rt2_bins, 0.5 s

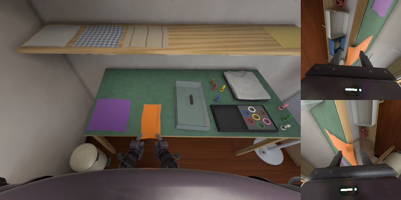R 376 -46 11, 81 24 -53, -57 14 -81, 56. L 377 61 11, 80 -26 -54, 58 13 81, 56. Base. Head 0 54. Camera 124 0 822, 58 0 -81, 0 -100 0

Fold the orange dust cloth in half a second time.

0 140 128 123 128 127 128 199 140 127 124 128 127 128 199 128 128 128 128 128
